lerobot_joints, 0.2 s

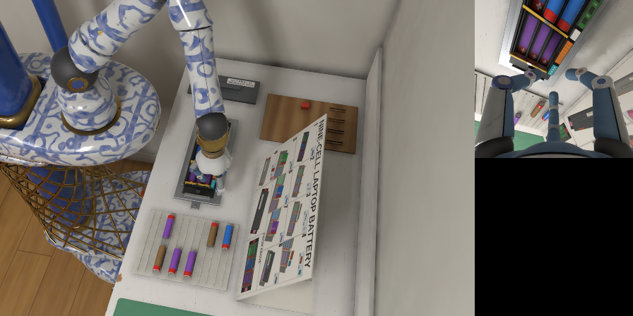R joints -27 44 -48 126 59 37 -65, 415 -91 61, 1 -1 -100, 100 -1 1, 44, tips 0 -30 147, 26 15 146, -26 15 146. Torso joints 573. Base. Camera 566 -728 1213, -8 53 -85, 99 17 2
{"j1.pos": -26.8, "j2.pos": 43.9, "j3.pos": -48.2, "j4.pos": 126.0, "j5.pos": 59.2, "j6.pos": 36.6, "j7.pos": -65.0, "grip.pos": 31, "thumb_x.pos": 0.0, "thumb_y.pos": -30.1, "thumb_z.pos": 146.6, "index_x.pos": 25.9, "index_y.pos": 14.9, "index_z.pos": 146.4, "middle_x.pos": -26.1, "middle_y.pos": 14.8, "middle_z.pos": 146.3, "t1.pos": 573.0, "forward.pos": 0.0, "left.pos": 0.0, "turn_left.pos": 0.0}

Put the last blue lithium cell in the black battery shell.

{"j1.pos": -18.4, "j2.pos": 48.1, "j3.pos": -48.7, "j4.pos": 117.5, "j5.pos": 57.2, "j6.pos": 41.0, "j7.pos": -67.6, "grip.pos": 31, "thumb_x.pos": 0.0, "thumb_y.pos": -30.0, "thumb_z.pos": 146.0, "index_x.pos": 25.6, "index_y.pos": 15.5, "index_z.pos": 146.2, "middle_x.pos": -26.3, "middle_y.pos": 15.3, "middle_z.pos": 146.0, "t1.pos": 572.1, "forward.pos": 0.1, "left.pos": 0.0, "turn_left.pos": 0.0}
